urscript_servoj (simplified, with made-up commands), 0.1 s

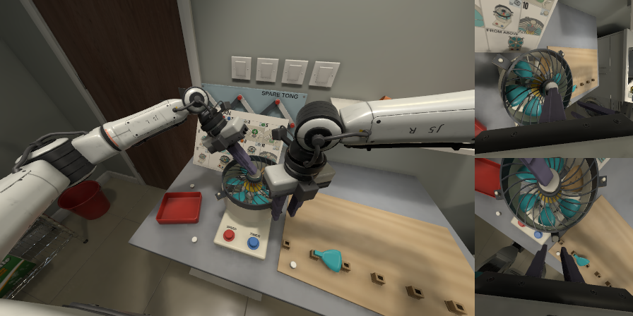R joints 111 24 -108 112 -75 75 -121, 379 -65 201, 0 0 -100, 40 -92 0, 35. L joints 74 34 -68 87 -76 75 -139, 499 31 221, -7 -62 -78, -9 -78 62, 0. Torso joints 391. Base. Head 10 42. Camera 150 16 586, 73 13 -67, 18 -98 0
right: servoj([1.9360, 0.4257, -1.8897, 1.9518, -1.3099, 1.3042, -2.1145])
right: rq_move(186)
left: servoj([1.2829, 0.5921, -1.1824, 1.5139, -1.3309, 1.3169, -2.4228])
left: rq_move(255)
set_torso([0.391])
set_base([0.000, 0.000, 0.0000])
set_head([0.1812, 0.7404])

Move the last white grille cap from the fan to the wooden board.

right: servoj([1.8917, 0.3760, -1.8886, 1.8662, -1.3307, 1.3033, -2.2373])
left: servoj([1.2729, 0.5837, -1.1949, 1.5101, -1.3447, 1.3081, -2.4224])
set_base([0.000, 0.000, -0.0003])
set_head([0.1832, 0.7392])
